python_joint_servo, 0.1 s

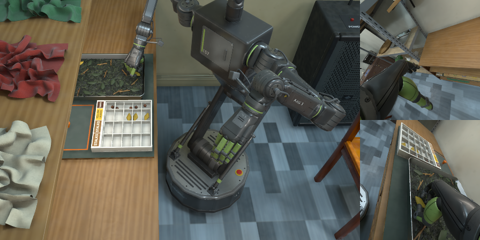R joints 77 114 -120 138 -138 22 -156, 244 -350 26, 2 1 -100, 93 36 2, 8, tips 17 31 106, 18 63 107, 6 44 69, -10 41 61, -21 40 55. L joints 111 71 -74 100 85 -93 29, 462 375 385, 0 0 -100, -100 0 0, 96, tips 15 12 123, 21 -106 124, 4 -106 125, -13 -107 122, -28 -104 102. Torso joints 443. Base. Camera 1019 697 1231, -47 -44 -77, -72 69 5
right.servo_j([1.345, 1.989, -2.096, 2.412, -2.407, 0.387, -2.719])
right.gripper.move(0.008)
right.move_thumb(0.017, 0.031, 0.106)
right.move_index(0.018, 0.063, 0.107)
right.move_middle(0.006, 0.044, 0.069)
right.move_ring(-0.010, 0.041, 0.061)
right.move_little(-0.021, 0.040, 0.055)
left.servo_j([1.944, 1.237, -1.284, 1.753, 1.489, -1.617, 0.502])
left.gripper.move(0.096)
left.move_thumb(0.015, 0.012, 0.123)
left.move_index(0.021, -0.106, 0.124)
left.move_middle(0.004, -0.106, 0.125)
left.move_ring(-0.013, -0.107, 0.122)
left.move_little(-0.028, -0.104, 0.102)
torso.move(0.443)
base.move(0.000, 0.000, 0.000)

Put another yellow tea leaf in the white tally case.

right.servo_j([1.364, 1.975, -2.059, 2.424, -2.385, 0.440, -2.683])
right.gripper.move(0.005)
right.move_thumb(0.017, 0.032, 0.105)
right.move_index(0.018, 0.060, 0.106)
right.move_middle(0.006, 0.044, 0.068)
